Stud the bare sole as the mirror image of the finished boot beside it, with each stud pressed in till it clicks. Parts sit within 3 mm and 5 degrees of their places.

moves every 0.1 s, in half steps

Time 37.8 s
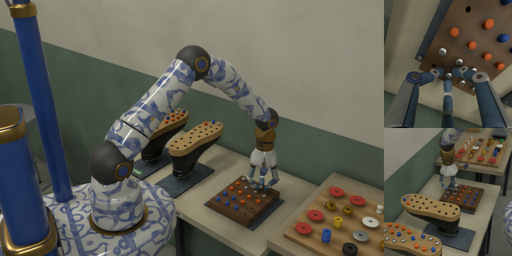C528 R555710526500600500422500562019t500483646i515509646m484509646e498594504

hold
Rt500504500
Rt500504500i496498500m504498500
Rt500504500i496498500m504498500
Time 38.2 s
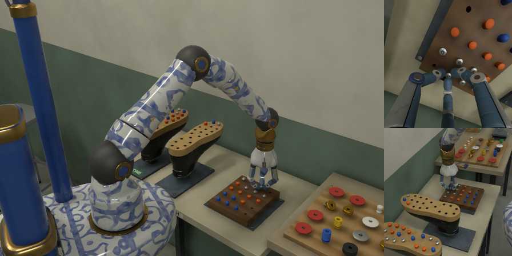C528 R555710526500600500422500562012t500487646i512507646m488507646e498594504

Rt500504500i501500500m502499500
Rt500501499i497498498m503499498
Rt500504497i493496496m507496496
Rt500507496i488493494m511494494
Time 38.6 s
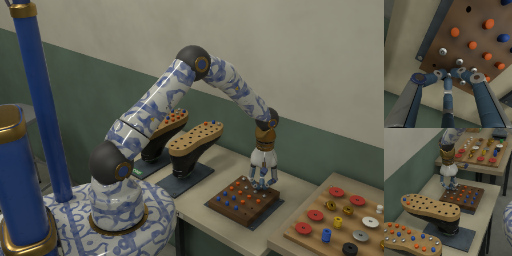C528 R555710526500600500422500562009t500488646i512507646m489506646e498594504

hold
R500498500
R500488500
R500474500i490495494
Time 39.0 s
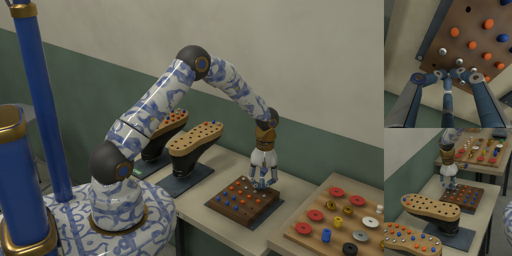C528 R555710526500600500422500562008t500489646i511506646m489506646e498593504

R500460500
R495448505500498500500
R488432514500496500500
R478424530500492500500
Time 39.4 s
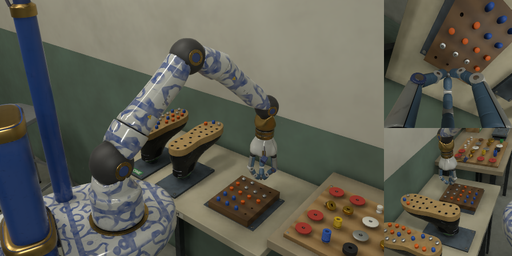C528 R553698528500600500421500561008t500489646i511506646m489506646e493587501

R466422547500490500500
R454426561500488500500
R449432568498488501500e454480512
R445440573500486502500e457486516
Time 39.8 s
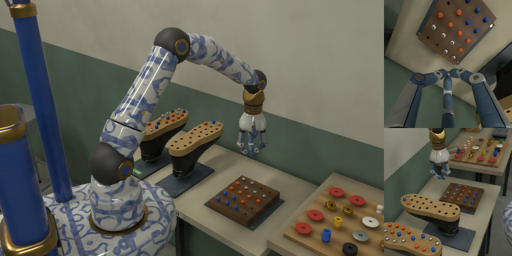C528 R546683538500600500416500555008t500489646i511506646m489506646e484580502

R443446575500486500500
R441452576500486500500
R438458580500486502500
R437470582500486502500
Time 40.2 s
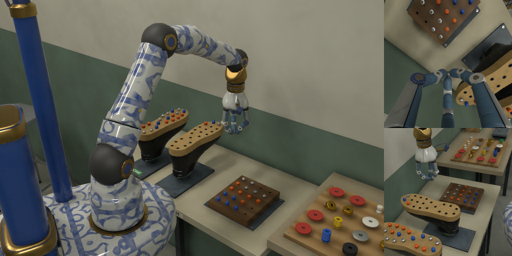C528 R531670557500600499411500545008t500489646i511506646m489506646e476579506

R437482584500486500500
R437494582502486500500
R443506577502486500500
R455516559500490500500e486526534
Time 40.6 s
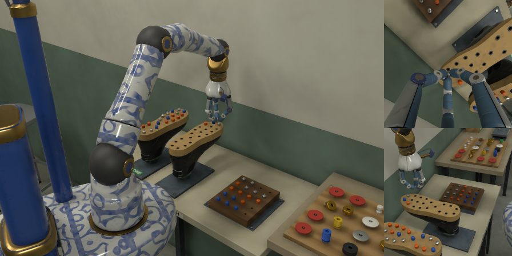C528 R519668573500600500407500536008t500489646i511506646m489506646e472583512

R470522538500492500500e490522526
R485520519502494500500e495512513
R497510505502496500500
hold
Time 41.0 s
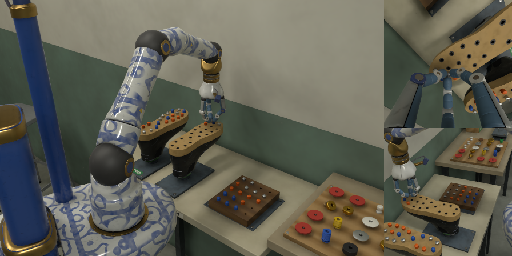C528 R513672581500600499405500530008t500489646i511506646m489506646e470586516

hold
hold
hold
R500510500
R500520498
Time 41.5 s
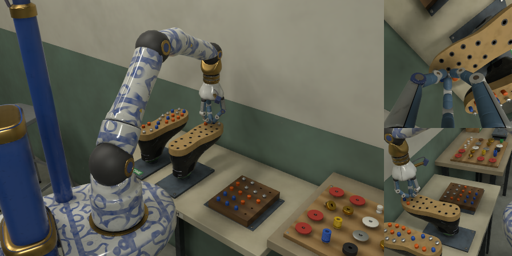C528 R513674581500600500405500530008t500489646i511506646m489506646e471586516

R500522498
R500518500
R500510500
hold
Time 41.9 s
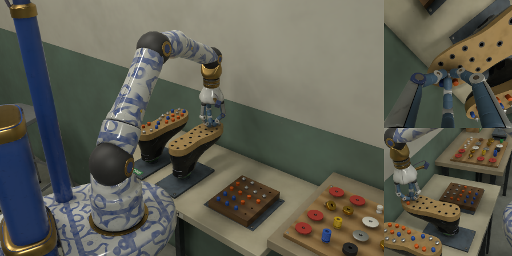C528 R513677581500600500405500530008t500489646i511506646m489506646e471587517

hold
Rt500510495i486492492m514493492
R500500500t500521487i474485480m526486480
R500506500t500530477i463479464m537480464
R500514500t500531476i462479462m537480462
R500524500t500524482i465481467m533483468
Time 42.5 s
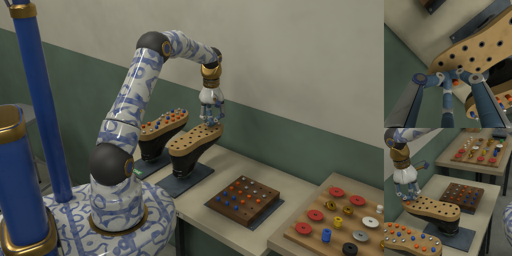C528 R513677581500600500405500530000t500495642i509505645m492503644e471587517

R500532500i467481468m533483469
R500534500i466480467m533482468
Rt500523482m534482467
hold
hold
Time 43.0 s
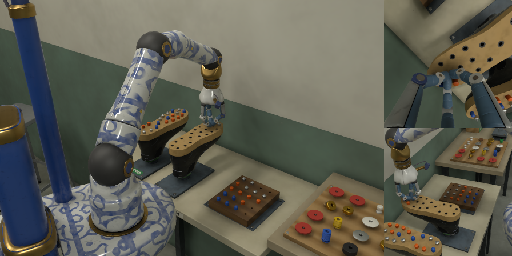C528 R513677581500600501405500530000t500495642i509505644m492503644e471587517

R500516500t500513492i480489486m519490486
R500502500t500500501i499500500m501500500
R500498500t500499500i501500500m499500500
R500496500t500498500i502501500m499501500
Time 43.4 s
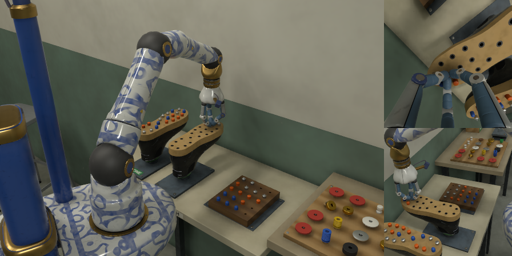C528 R513677581500600500405500530003t500493643i510506645m490503645e471587517

R500486500t500498499m498501500
R499476496i502501500
R500468475t500495502i503502501m497503501
R503464451t500493503i504502501m496503501
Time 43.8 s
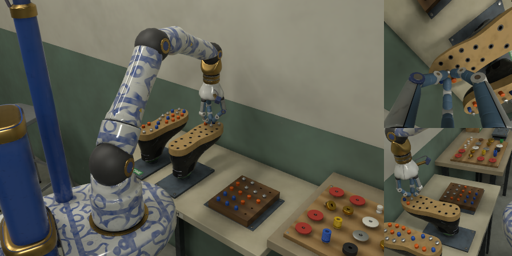C528 R513671577500600500405500530009t500490643i512507645m488505645e470584514

R507472421500498500500t500493503i503502501m496504501
R507484401t500495502i503502501m497503501
R505494394t500497501e484452439
R505504392498498501500t500498501m499501501e485460443
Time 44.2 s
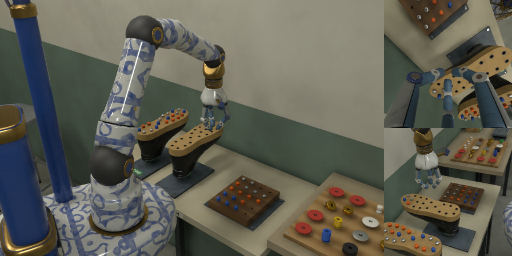C528 R515669556500600500404500529018t500483646i515509646m485509646e468573501

R507516395e490468446
R506528397498498500500e495474452
R505540401498498500500t500499500e499482461
R506550405500498502500e505490472
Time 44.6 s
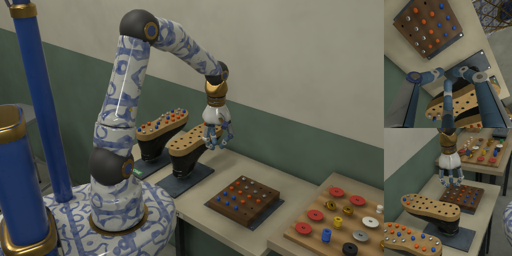C528 R516676533500600500404500528020t500482646i515509646m484509647e466567490

R507560411500498502500
R505568419498498500500
R503578427498498500500
R502582439
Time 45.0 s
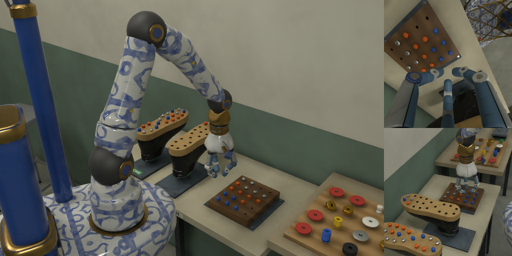C528 R517692516500600500404500526020t500482646i515509646m484509647e471568488

R502578457500498500500
R502570476
R500558490
R499544496
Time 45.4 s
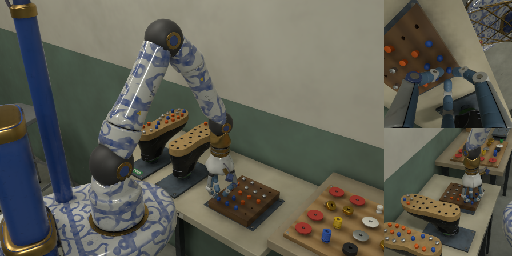C528 R517707511500600500403500525020t500482646i515509646m484509647e480573492

R498528500
R500518500
hold
R500502500
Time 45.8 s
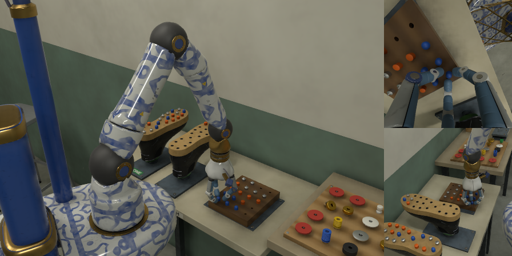C528 R517710511500600500403500525020t500482646i515509646m485509647e483576494

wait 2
Rt500504500i496498500m504498500
hold
Rt500504500m504498500
Rt500504500i496498500m504498500
